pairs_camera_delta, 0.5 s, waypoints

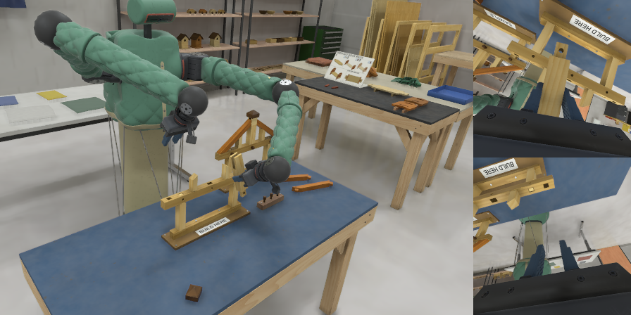R -221 -56 1207, -45 52 73, -74 25 -63, 30. L 13 68 1346, -57 14 81, -69 46 -56, 35. Base. Camera 1651, 8 -90 -44

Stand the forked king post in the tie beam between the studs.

R: position x=+0 y=+0 z=+0 rotation rx=+0.1 ry=+0.0 rz=-0.1 | L: position x=-85 y=-70 z=+1 rotation rx=-2.8 ry=-4.2 rz=+13.5 grip=-10 | base forward=+0 left=+0 turn_left=+0.0
